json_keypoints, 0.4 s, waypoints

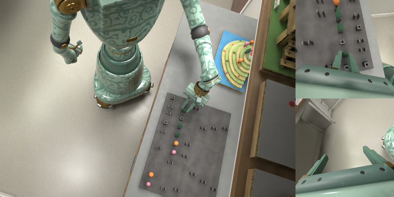R -215 -260 529, -81 25 -53, 53 71 -47, 110. L 572 107 890, 23 -43 -87, -89 -45 -1, 19. Base. Camera 759 -320 1945, -27 24 -93, 42 90 11
{"right": {"points": [-117.9, -290.1, 593.1, -249.3, -305.9, 559.8, -180.6, -213.8, 499.0]}, "left": {"points": [544.9, 158.8, 994.9, 554.5, 98.0, 890.0, 589.5, 115.5, 890.4]}, "base": [0.0, 0.0, 0.000]}

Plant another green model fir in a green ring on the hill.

{"right": {"points": [-117.9, -290.0, 593.2, -249.3, -305.8, 559.8, -180.7, -213.7, 499.0]}, "left": {"points": [543.6, 160.1, 1021.2, 554.5, 99.2, 916.8, 587.1, 115.5, 917.0]}}
